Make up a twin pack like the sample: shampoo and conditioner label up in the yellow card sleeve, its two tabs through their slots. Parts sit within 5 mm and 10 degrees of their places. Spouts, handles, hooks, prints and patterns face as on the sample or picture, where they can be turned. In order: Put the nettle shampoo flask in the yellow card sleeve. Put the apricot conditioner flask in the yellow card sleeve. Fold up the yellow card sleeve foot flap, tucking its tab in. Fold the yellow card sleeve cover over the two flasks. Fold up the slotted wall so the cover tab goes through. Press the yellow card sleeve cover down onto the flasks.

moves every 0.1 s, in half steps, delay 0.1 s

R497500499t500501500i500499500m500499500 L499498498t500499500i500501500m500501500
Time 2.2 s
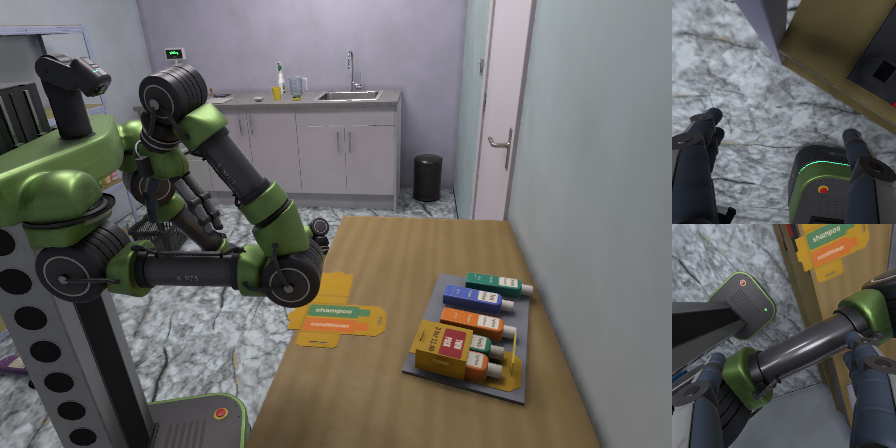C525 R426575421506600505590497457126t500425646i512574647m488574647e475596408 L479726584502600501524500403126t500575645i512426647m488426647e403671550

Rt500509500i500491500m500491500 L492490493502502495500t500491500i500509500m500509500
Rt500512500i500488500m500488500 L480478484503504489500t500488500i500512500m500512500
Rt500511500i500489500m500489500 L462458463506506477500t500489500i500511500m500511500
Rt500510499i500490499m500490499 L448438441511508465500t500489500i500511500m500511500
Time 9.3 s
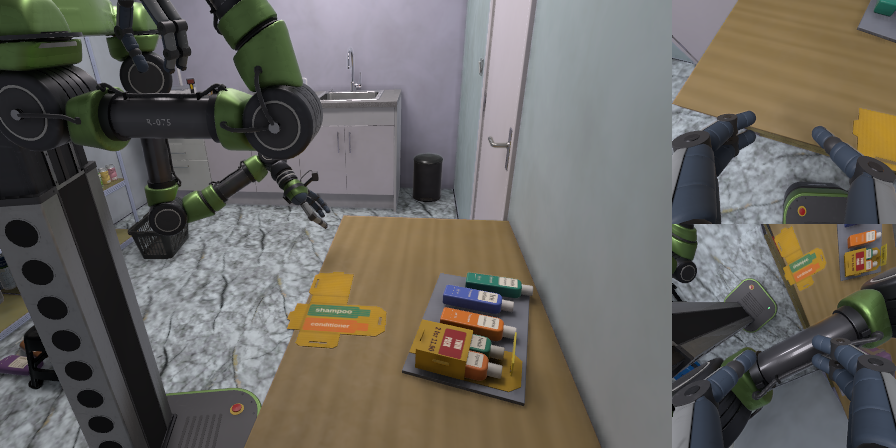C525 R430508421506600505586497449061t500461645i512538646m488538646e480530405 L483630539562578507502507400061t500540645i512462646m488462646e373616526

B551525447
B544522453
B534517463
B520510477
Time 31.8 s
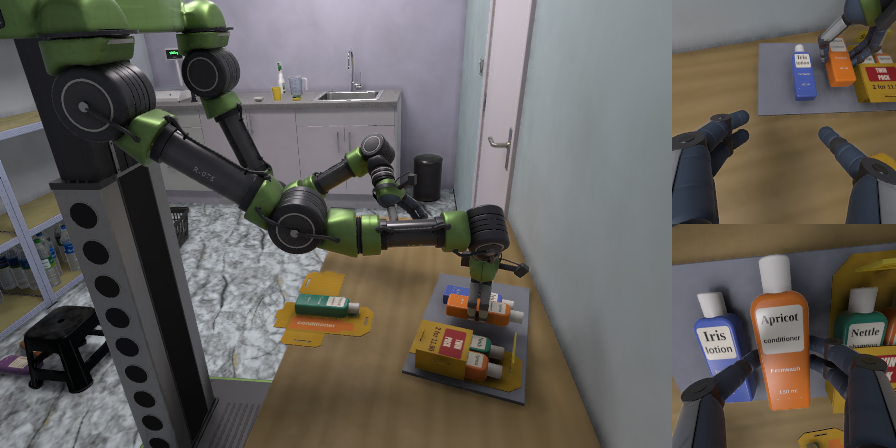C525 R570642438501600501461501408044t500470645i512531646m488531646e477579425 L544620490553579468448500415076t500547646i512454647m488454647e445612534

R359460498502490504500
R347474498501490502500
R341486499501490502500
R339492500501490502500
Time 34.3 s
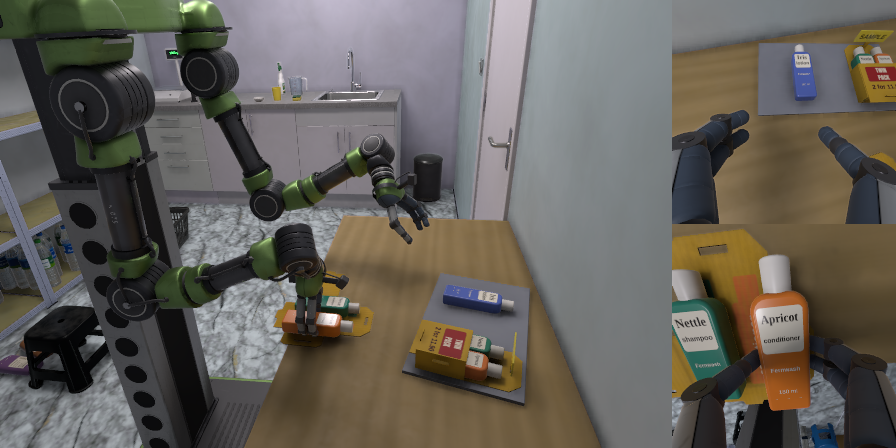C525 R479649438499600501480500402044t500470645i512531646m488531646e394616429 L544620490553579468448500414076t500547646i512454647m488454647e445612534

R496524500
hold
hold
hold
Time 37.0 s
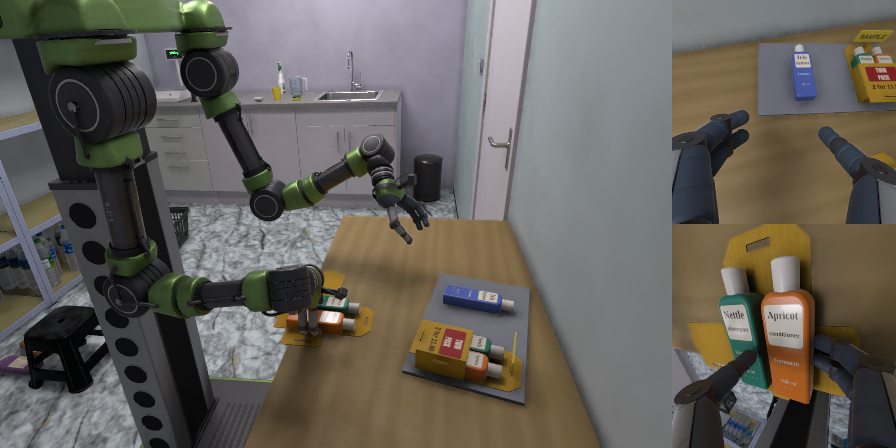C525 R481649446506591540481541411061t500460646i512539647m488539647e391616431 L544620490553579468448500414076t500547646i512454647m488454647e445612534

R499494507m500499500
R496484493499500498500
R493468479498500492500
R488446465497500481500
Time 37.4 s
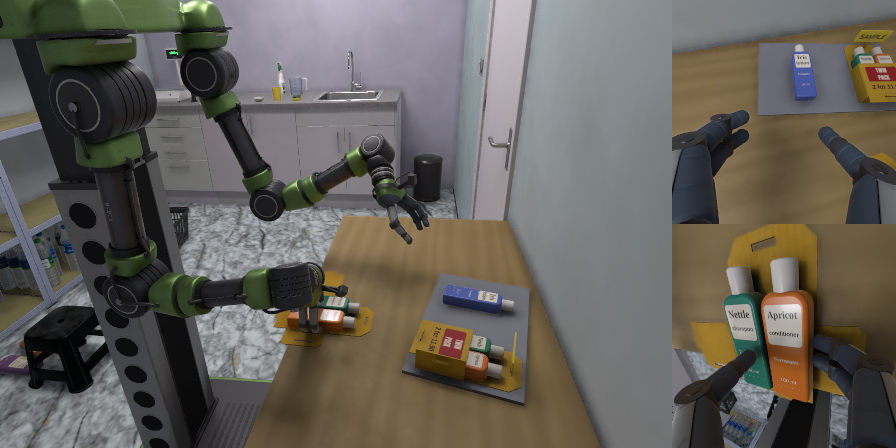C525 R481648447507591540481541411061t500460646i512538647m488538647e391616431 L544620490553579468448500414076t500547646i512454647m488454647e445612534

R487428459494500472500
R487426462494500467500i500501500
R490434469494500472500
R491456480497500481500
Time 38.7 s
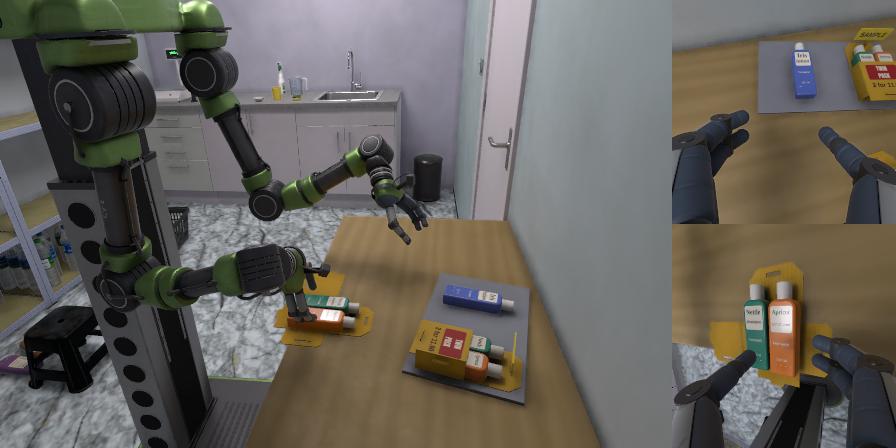C525 R477635439524590536489540409061t500460646i512539647m488538647e385615435 L542621490552579468448500414076t500547646i512454647m488454647e444612534

B455517500
B446520500
B440523500
B437524500
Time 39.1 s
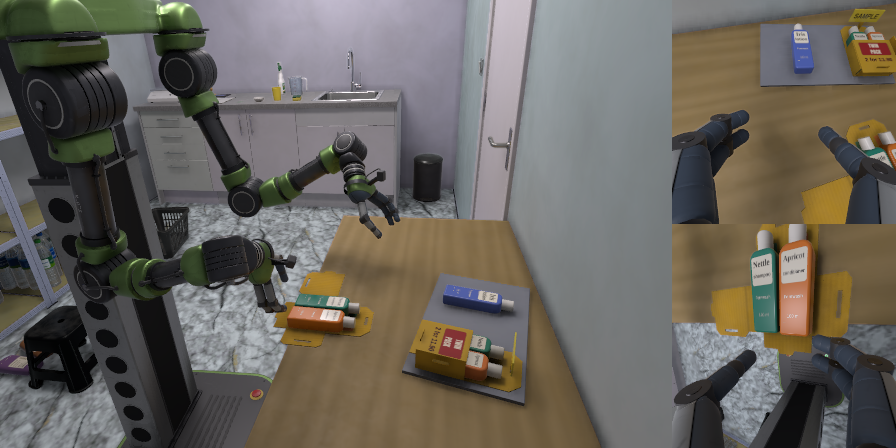C525 R458634449525590536489540409061t500460646i512539647m488538647e369615444 L523620501553579468448500414076t500547646i512454647m488454647e427612543

B437524500
B439523500
B444521500
B451519500
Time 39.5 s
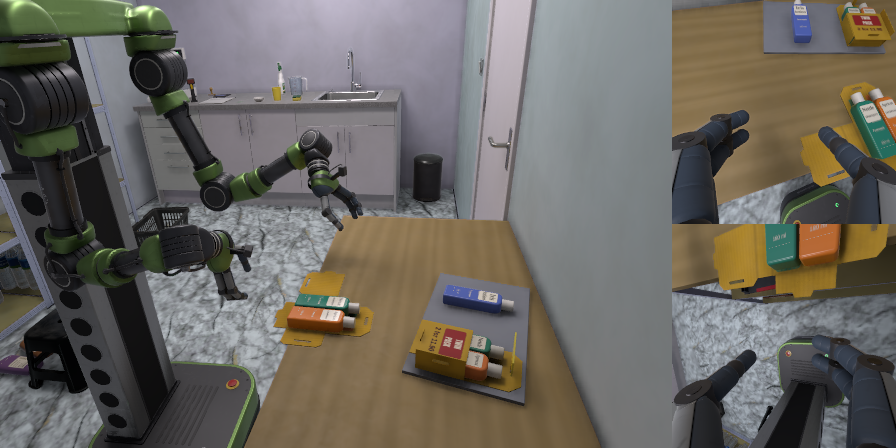C525 R434634463525590536489540409061t500460646i512539647m488538647e345615457 L499620514553579468448500414076t500547646i512454647m488454647e403612556

B460515500
B471511500
B483506500
hold
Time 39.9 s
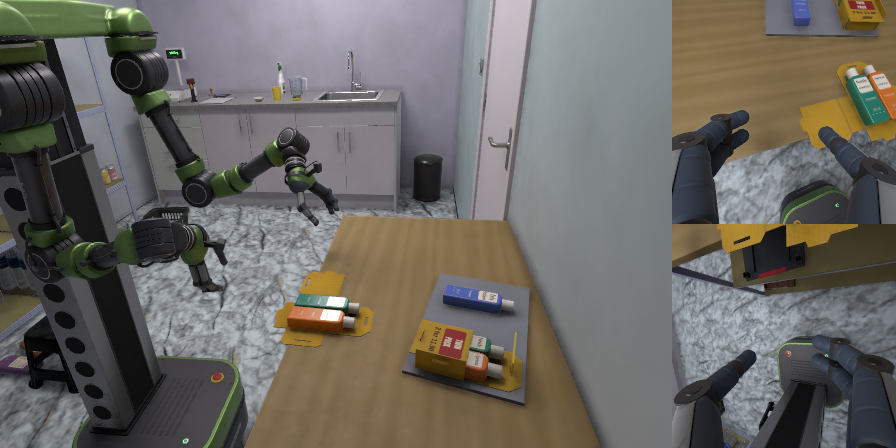C525 R419634471525590536489540409061t500460646i512539647m488538647e329615465 L484620522553578468448500414076t500547646i512454647m488454647e387612565

hold
hold
hold
hold
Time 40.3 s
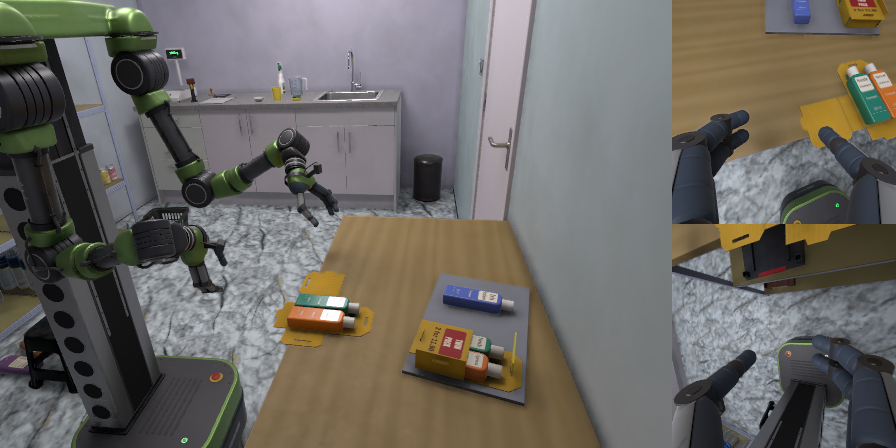C525 R420635470524590536489540409061t500460646i512539647m488538647e327615466 L485621521552579468448500414076t500547646i512454647m488454647e386612565

hold
hold
hold
hold
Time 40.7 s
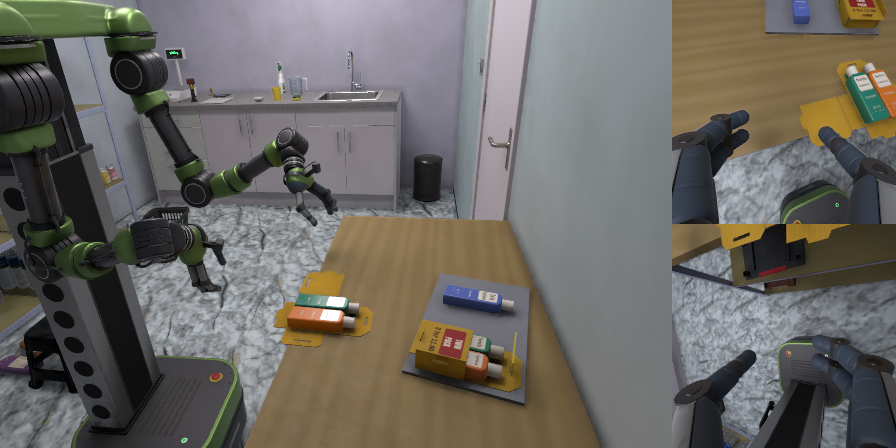C525 R419634470525590536489540409061t500460646i512539647m488538647e327615466 L484620522553579468448500414076t500547646i512454647m488454647e385612565

hold
hold
hold
R508506489492500493500t500507500i500493500m500493500 L498512483
R524516476483500484500t500512500i500488500m500488500 L497528461501498497500
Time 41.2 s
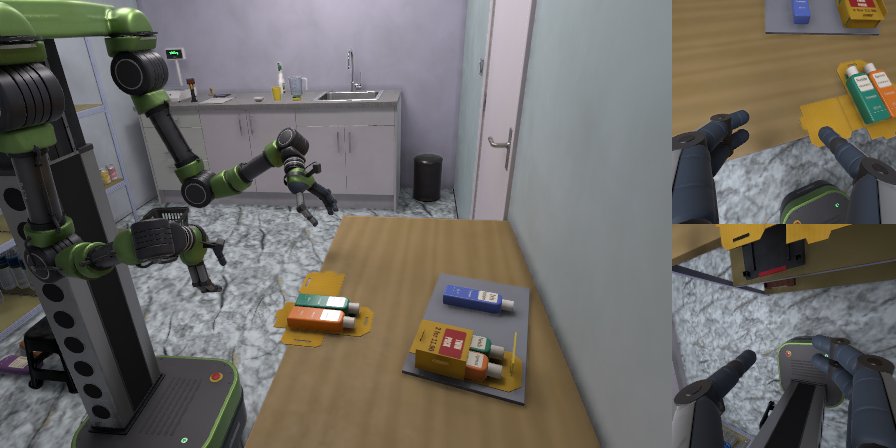C525 R419634470524590536489540409061t500460646i512539647m488538647e327615466 L484620521553579468448500414076t500547646i512454647m488454647e385612565

R544532454467500472500t500512500i500488500m500488500 L496550429502496495500
R561544436455500463500t500502499i500498499m500498499 L494568404502494492500
R571554421444500455500t500508498i500493498m500493498 L492580387503492489500
R578560416438498451500t500503499i500498499m500498499 L492590378502492487500
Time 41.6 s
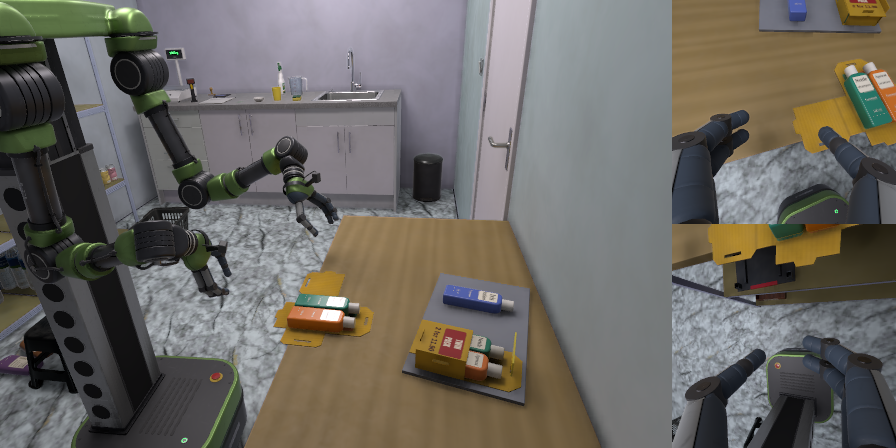C525 R425638465534591525492529405040t500471646i512528647m488528647e327615466 L484626513555578469450501414076t500547646i512454647m488454647e383612563

R578562413435498451500t500510498i500492499m500492499 L491592376502492487500
R579564415435496451500t500513496i500490498m500490498 L492594378502492487500
R575566424440496455500t500500501i500500501m500500501 L492592396502494490500
R567566442449498464500i500502501m500502501 L493588420502496490500
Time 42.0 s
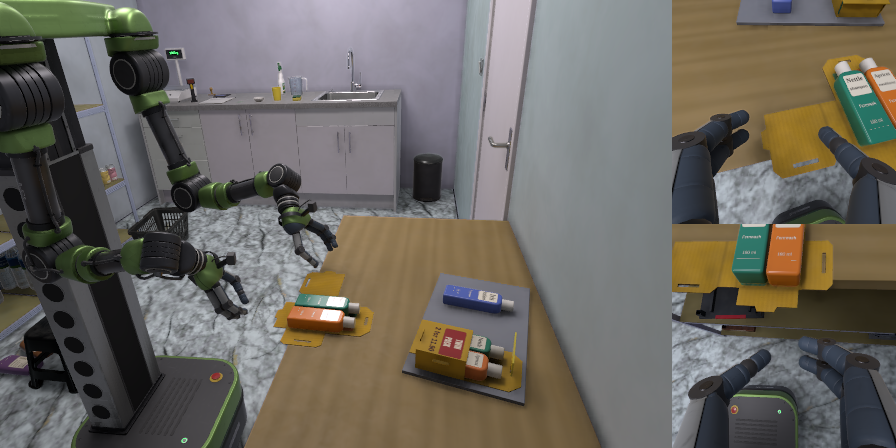C525 R436646453553585500496503400029t500477644i512524646m488523646e326615466 L483638497560575473453505412076t500547646i512454647m488454647e380613559

R552564470464498476500 L494572451
R537556494479500486500 L496554475500498496500
R522540507 L497532490
Rt500499500
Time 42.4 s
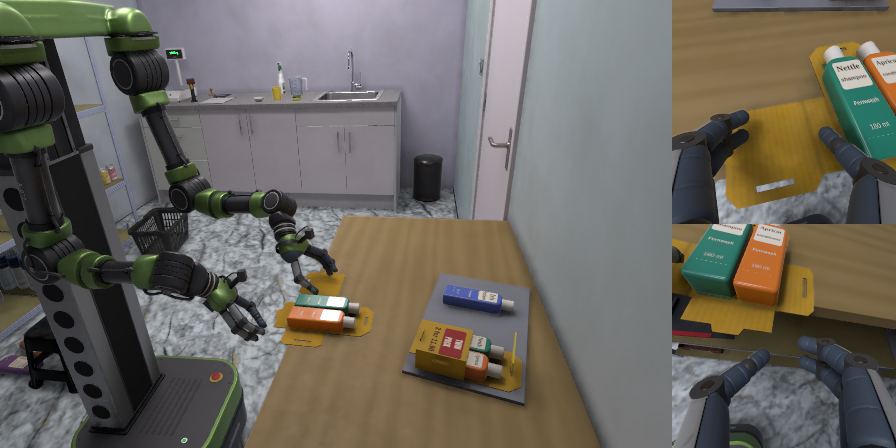C525 R447657444568571481496477403030t500476645i512524646m488523646e326615465 L483652485564573475455508411076t500547646i512454647m488454647e379613557

R503508505499500498500
hold
hold
Lm500501500
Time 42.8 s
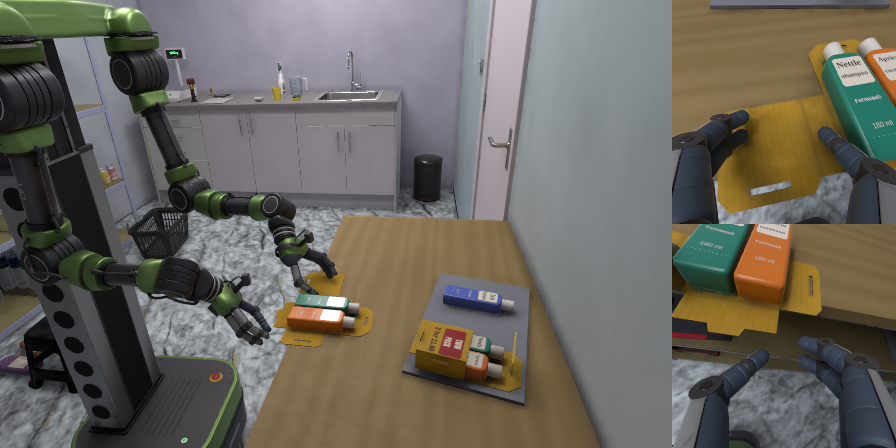C525 R448660445569569480496476403031t500475645i512524646m488523646e327615465 L483653484564572475456508411076t500547645i512454647m488453647e379613557

R498500501
Lt500502500
R504500500 Lm500502500
R515498499500498500500
R528496497500494500500
R536492495500492500500 Lt500502500
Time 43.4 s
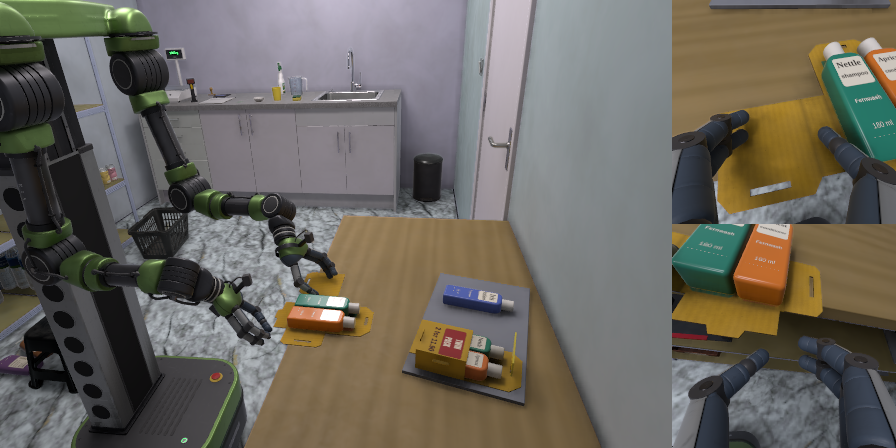C525 R449660445569569480496476403031t500475645i512524646m488523646e327615464 L483653484564572475456508411076t500547645i512454647m488453646e379613557

R534486496498488501500
R527478495495482503500
R518470495495472503500 Lt500503500
R517464493496462502500
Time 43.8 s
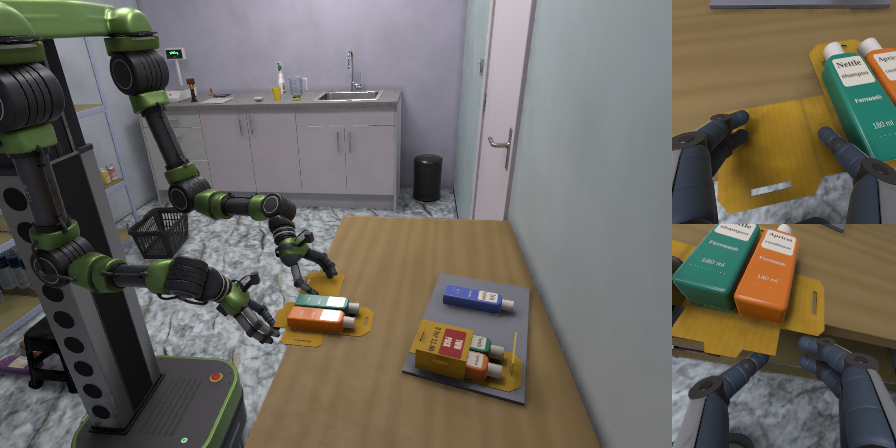C525 R454658444570570484503475403031t500475645i512524646m488523646e333616463 L483653484564572475456508411076t500547645i512454647m488453646e379613557

R520466491504454500500 Lm500502501
R526468489512452496500
R529476487523454492500t500501500
R531484486533458489500
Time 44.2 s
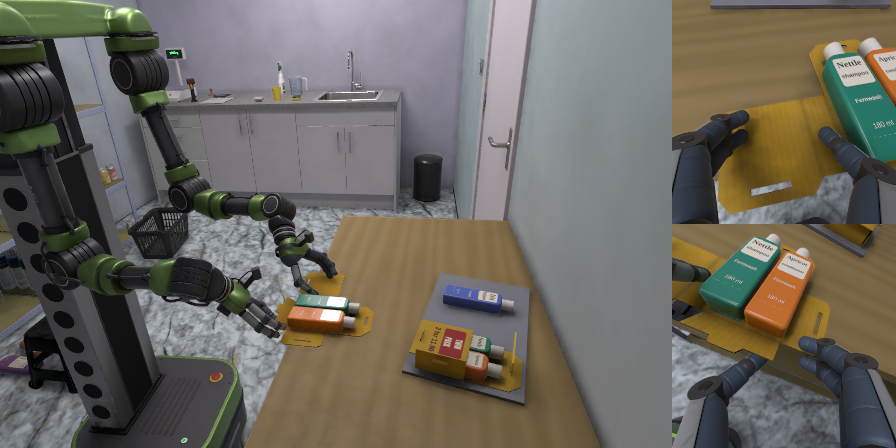C525 R457653443572570501525476406033t500474646i512524646m488523646e341617460 L483653484564572475456508410076t500547645i512454647m488453647e379613557

R529492487541468487500t500502500 Lm500502500
R523498488545478487500
R516502492545488487500t500503499
R510504493540494490500 L496506502
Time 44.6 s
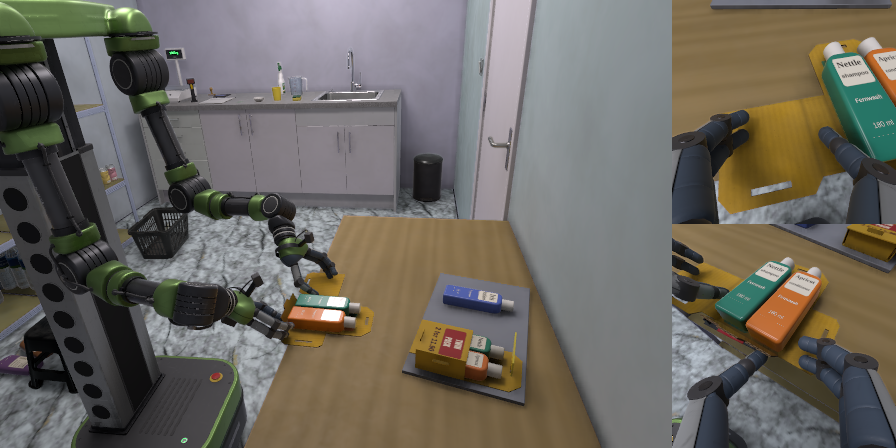C525 R461652442573564524539491408033t500473646i512524646m488523646e352616454 L483653484565572475456508410076t500547645i512454647m488454647e379613557

R504506495530498493500t500504499
Rm500502501
R503506501511500499500
Rt500504500m500503502
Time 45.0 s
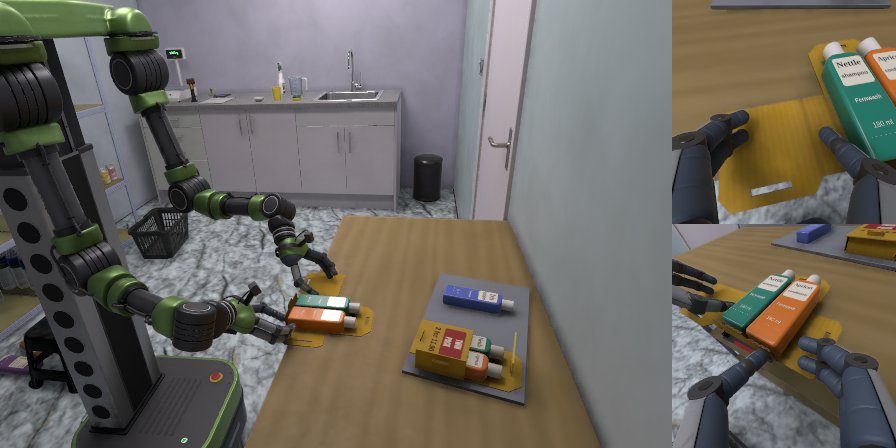C525 R462652441575555537542504409032t500474645i512524646m488522645e355615451 L483653484565572475456508410076t500547645i512454647m488454647e379613557

hold
Rm500503502
Rm500504502
hold
